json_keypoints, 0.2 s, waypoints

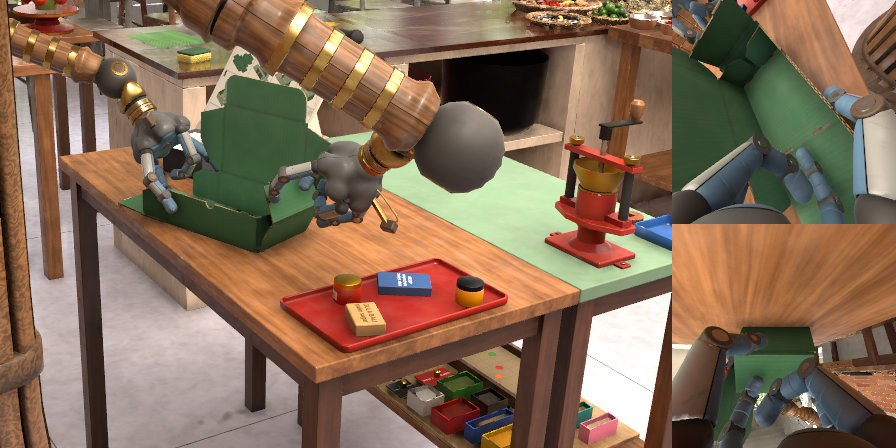R 564 -58 86, -10 74 -67, -77 37 53, 84, tips 0 -45 179, -26 0 113, 0 59 178, -59 -1 179. L 549 218 50, 15 -72 -68, -98 -18 -2, 146, tips 0 87 183, -26 0 114, -1 -79 182, -42 -1 177. Base. Camera -630 -1225 724, 69 63 -37, 68 -73 4
{"right": {"points": [576.3, -146.5, 165.8, 603.8, -77.4, 58.1, 524.0, -38.8, 113.0], "thumb": [0.0, -44.6, 178.6], "index": [-25.6, 0.0, 113.1], "middle": [0.1, 59.2, 178.3], "ring": [-59.4, -1.2, 178.8]}, "left": {"points": [531.2, 304.3, 131.8, 467.3, 203.1, 48.2, 630.8, 233.3, 52.1], "thumb": [0.0, 87.1, 182.7], "index": [-26.2, 0.0, 113.5], "middle": [-0.8, -78.8, 182.4], "ring": [-42.2, -1.4, 176.8]}, "base": [0.0, 0.0, 0.000]}

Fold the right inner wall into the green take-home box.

{"right": {"points": [571.4, -121.8, 162.5, 598.3, -46.7, 58.7, 518.7, -11.2, 116.4], "thumb": [0.0, -44.7, 178.3], "index": [-25.6, 0.0, 113.9], "middle": [-0.1, 58.6, 178.4], "ring": [-58.0, 0.1, 178.8]}, "left": {"points": [531.5, 303.6, 124.3, 474.7, 202.0, 43.4, 623.4, 228.6, 46.8], "thumb": [0.0, 84.2, 183.3], "index": [-26.2, 0.0, 114.1], "middle": [-0.3, -72.7, 182.6], "ring": [-55.1, -3.7, 179.5]}}
